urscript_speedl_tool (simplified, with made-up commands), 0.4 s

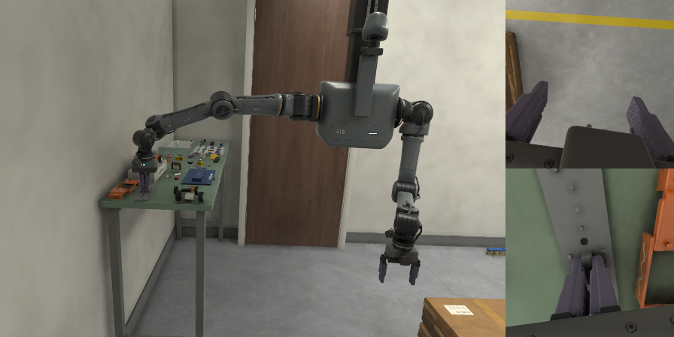R -432 452 1361, 0 100 0, -99 0 -11, 9. L 534 642 1048, 0 100 0, -100 0 7, 94. Base. Camera 1325, 1 25 97, 100 -5 0

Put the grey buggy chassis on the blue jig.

right: speedl(in_tool([-0.003, 0.000, -0.052, 0.00, 0.00, 0.00]), a=5)
right: rq_move(255)
left: speedl(in_tool([0.000, 0.000, 0.000, 0.00, 0.00, 0.00]), a=5)
left: rq_move(0)
set_base([0.000, 0.000, 0.000])
